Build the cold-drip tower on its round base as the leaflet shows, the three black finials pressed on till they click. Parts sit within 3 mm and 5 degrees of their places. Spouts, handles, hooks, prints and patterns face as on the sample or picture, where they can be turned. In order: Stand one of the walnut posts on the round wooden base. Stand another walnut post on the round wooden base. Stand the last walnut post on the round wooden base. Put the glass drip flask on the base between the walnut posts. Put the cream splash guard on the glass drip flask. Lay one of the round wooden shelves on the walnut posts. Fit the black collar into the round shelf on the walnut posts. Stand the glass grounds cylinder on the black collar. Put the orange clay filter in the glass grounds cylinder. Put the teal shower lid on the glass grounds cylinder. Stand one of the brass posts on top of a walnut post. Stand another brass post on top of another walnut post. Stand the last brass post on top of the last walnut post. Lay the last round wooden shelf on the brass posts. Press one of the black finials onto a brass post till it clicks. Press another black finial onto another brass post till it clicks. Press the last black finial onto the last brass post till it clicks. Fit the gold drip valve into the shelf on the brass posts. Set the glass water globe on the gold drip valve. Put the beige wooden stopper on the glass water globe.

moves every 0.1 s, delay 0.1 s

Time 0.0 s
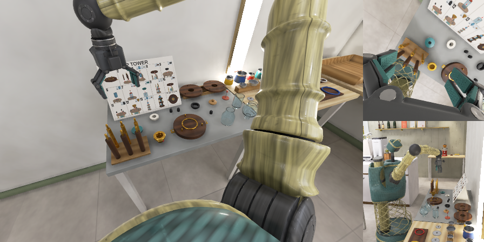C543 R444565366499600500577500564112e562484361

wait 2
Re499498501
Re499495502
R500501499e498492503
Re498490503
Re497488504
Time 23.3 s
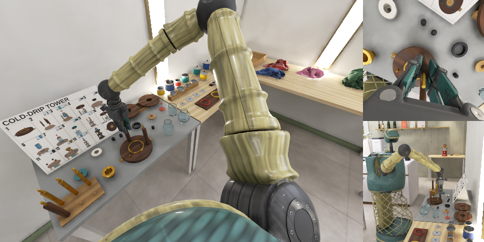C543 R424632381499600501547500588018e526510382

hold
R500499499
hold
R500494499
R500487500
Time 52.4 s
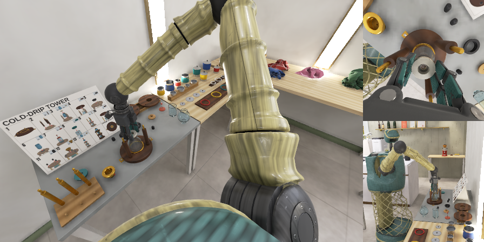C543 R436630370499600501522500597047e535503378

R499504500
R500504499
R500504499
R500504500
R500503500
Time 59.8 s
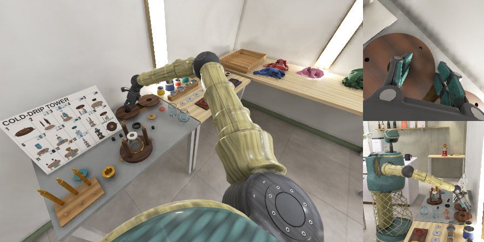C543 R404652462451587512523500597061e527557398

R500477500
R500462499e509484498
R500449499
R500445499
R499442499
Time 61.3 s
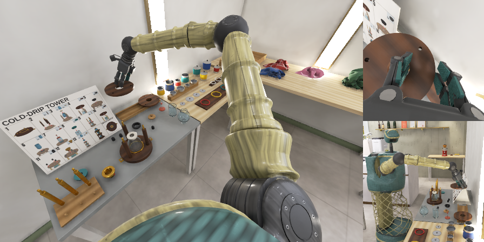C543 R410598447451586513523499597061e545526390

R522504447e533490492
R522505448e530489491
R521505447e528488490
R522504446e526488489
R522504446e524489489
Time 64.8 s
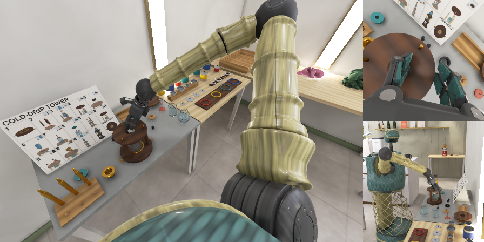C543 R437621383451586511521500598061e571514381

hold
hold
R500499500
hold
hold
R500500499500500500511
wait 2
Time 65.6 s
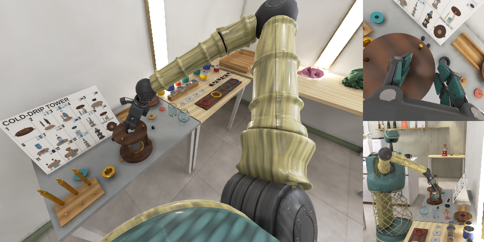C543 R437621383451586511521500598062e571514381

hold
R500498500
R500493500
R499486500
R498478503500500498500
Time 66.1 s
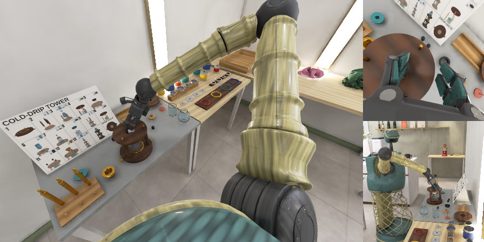C543 R437620383451586511521500598072e571514380

R497476508499500496500
R493484518498500492500e488494500
R490495528497501487503e472497505
R487505536496501484500e458498508
R485511538496501482500e450501510
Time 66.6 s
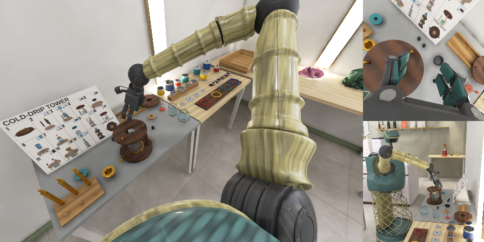C543 R434611391461592509522500598075e566510380

R486516536497500483500
R488522532497500485500
R492529523498501490500
R495536514500501493500e471514508
R497544511500500495500e473520510
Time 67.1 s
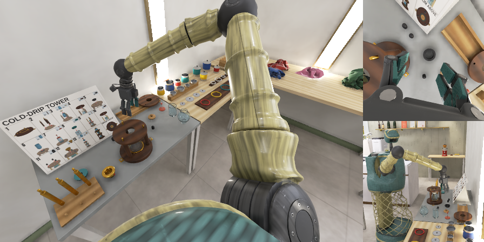C543 R428621408488599502523501597075e542514385

R496549512500500495500e472523510
R496549511499500495500e472524509
R497542509499500496500e475522507
R498529506500501497500e483516505
R499517504
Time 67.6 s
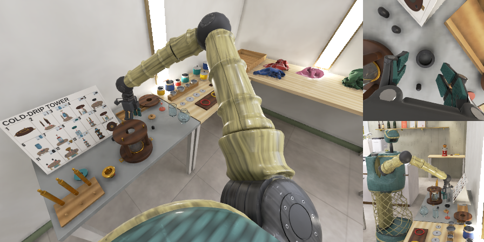C543 R426646415498600500523501597075e527526389

hold
R500501500
hold
hold
R500503500
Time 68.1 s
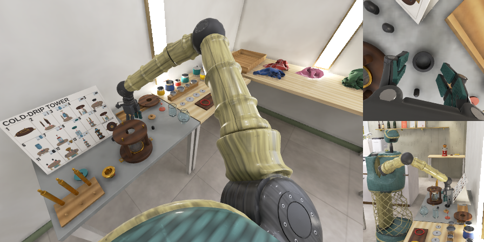C543 R426651416499600500524500597075e524529390

R500507500500499499500
R499513500
R499516500
R500514499
R500508499501500501469
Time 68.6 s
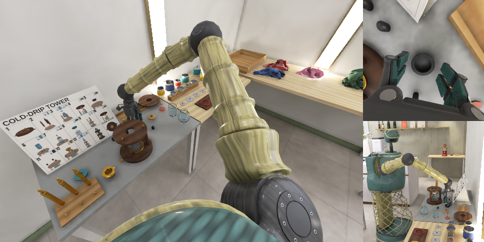C543 R426656416500600500523500597075e522531391

hold
R500501500500500500500
hold
hold
hold
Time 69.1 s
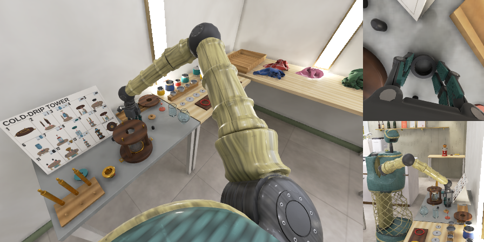C543 R426658416500600501523499597055e521532391

R500500499
R500495499
R500488499
R500475497e509489497
R501463494e513483495
R502455490e515477492
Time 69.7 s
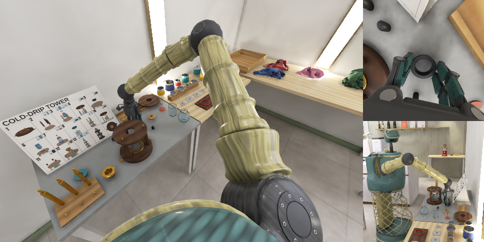C543 R426653415500600501523499597055e523529390

R503451487e516473490
R503451484e516473489
R503451483e516474489
R504453481e516475488
R505455477e516476488
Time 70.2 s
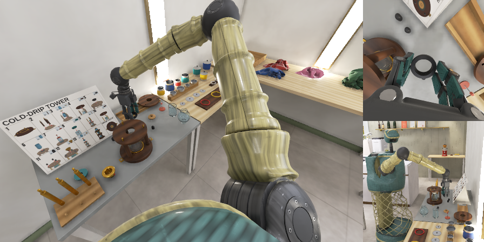C543 R427627408499600501523499597055e532515385

R506464471e514479488
R507474466e513481489
R509483460e512483489
R510487455e511483489
R511494453e508485490
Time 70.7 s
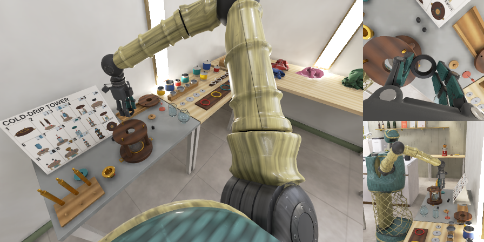C543 R431610392499600501523499597055e540503379

R510501455e505488492
R508511465e500495496
R506519476e495500500
R503519487e494503503
R501514495e495504503
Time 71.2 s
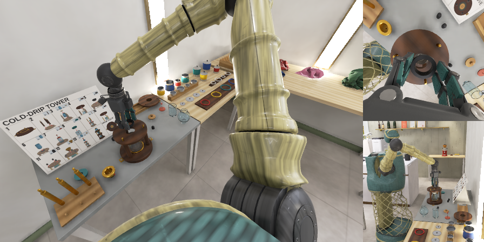C543 R436611373500600501523499597055e542498375

R500508499e497503502
Re499502501
hold
hold
R500500499
R499502498
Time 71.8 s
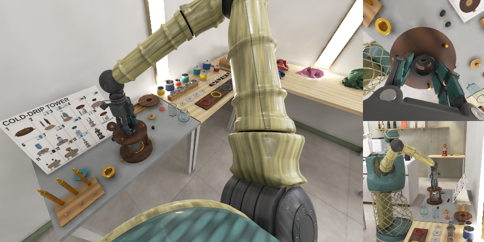C543 R436617371500600500523500597055e540499376

R499503499
R499504499
R500504500
R500504500
R500505500
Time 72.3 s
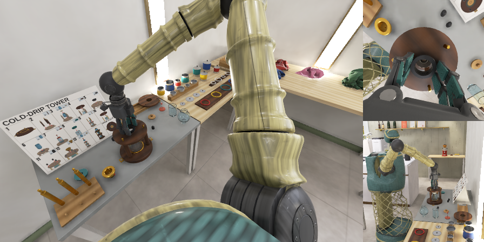C543 R436618370500600501523500597055e539500376

R500504499
R500503499
hold
hold
hold
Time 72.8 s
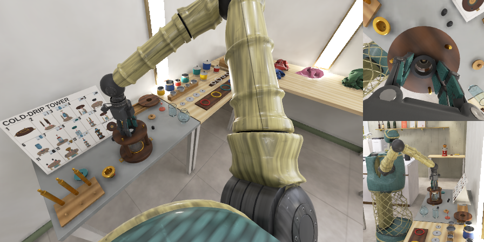C543 R436620370500600501523500597055e538500377

hold
R500500500500500500512
hold
hold
hold
R500497500
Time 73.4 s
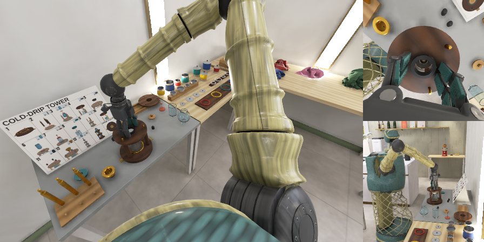C543 R436620370500600501523500597067e538500377

R500491500
R501483501
R503476504e514495496
R508478513e521499499
R517486526e527505502
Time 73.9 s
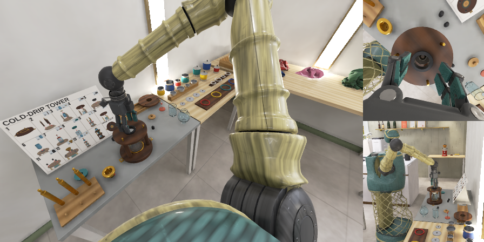C543 R437612372500600501523499597067e542498375

R524496537500500500503e531510505
R527503542e531515507
R528508543e529517507
R528511543e526518507
R527513543e524517506
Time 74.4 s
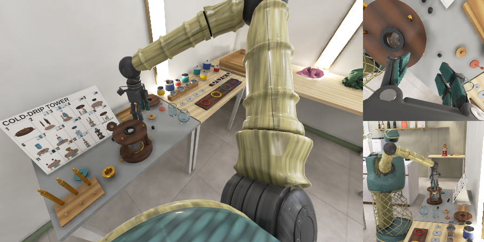C543 R451612392499600500523500597070e558504378

R527515543e521518506
R527516542e520518506
R527516542501500500503e518518506
R527516542e516517505
R527516542e514518505
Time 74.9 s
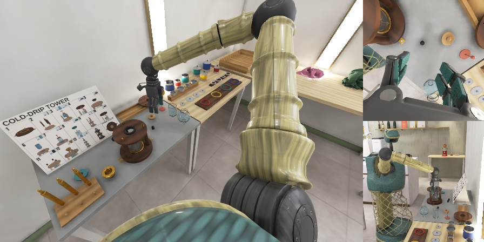C543 R465621416499600500522500597073e570515381

R527516542e513518505
R527516542e511517505
R526515540e508516505
R523514536e506515504
R518511529501501500503e504512503
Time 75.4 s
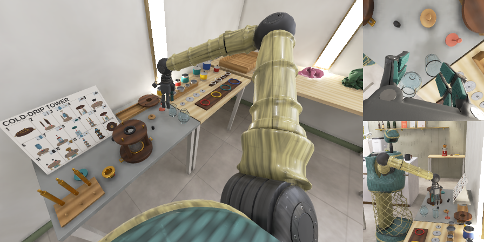C543 R480630438499600500522500597073e577524384

R512507519e502507502
R506503509e501502501
R502500503e500501501
hold
hold
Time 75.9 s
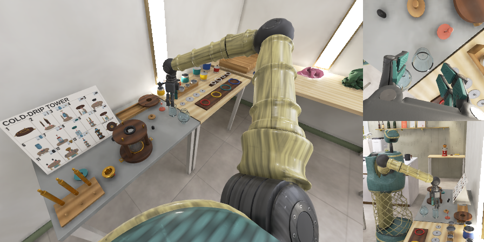C543 R485632446499600501523499597076e578528385

hold
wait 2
R499505499
R499512499
R500520498499499499500
R500524498
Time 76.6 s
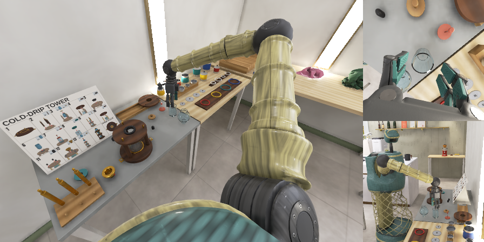C543 R485635446499600501523499597076e577529386

R499520499
R499513499500500500468e498507503
R499505499
R500502499
hold
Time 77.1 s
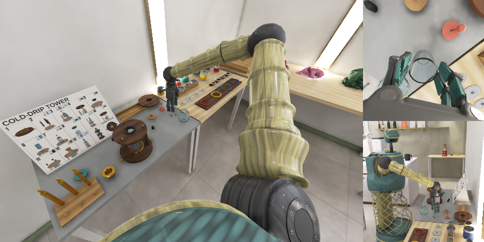C543 R485644445500600500523500597065e575532388

hold
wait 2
R499494500
R498486498
R493474490
R488465480e505484492
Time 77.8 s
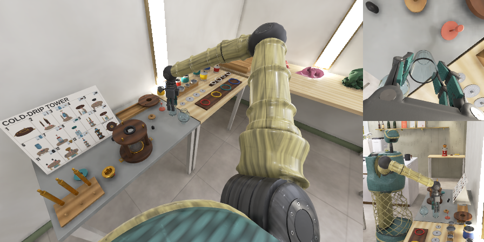C543 R485643445500600500523500597056e575531387

R481462470e502481492
R476465464500500500500e498480492
R474469461e494479492
R474471459e492479492
R474470459e491478492
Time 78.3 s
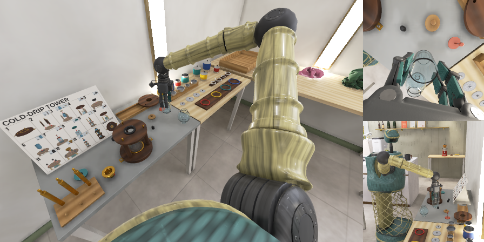C543 R474624430500600501523499597056e575520383

R473469459e489479492
R473470459e488479492
R474471459e486479492
R473471459e485478491
R473473458e483479491
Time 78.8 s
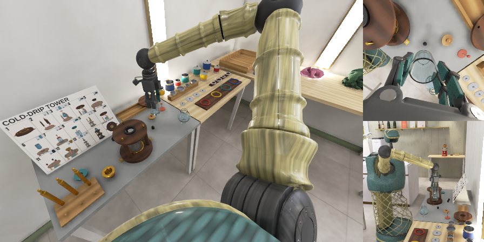C543 R461608408500600501523499597056e569509378

R472476456e480479491
R471480455e477480491
R470485454e474481491
R471490455e471483492
R474498459e471486493
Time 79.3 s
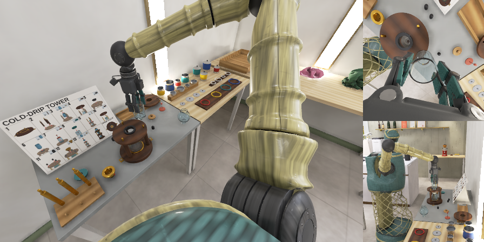C543 R447598387500600501523499597056e557497373

R477506466e473491496
R486512479e481498500
R494513492e490503503
R499508499
hold
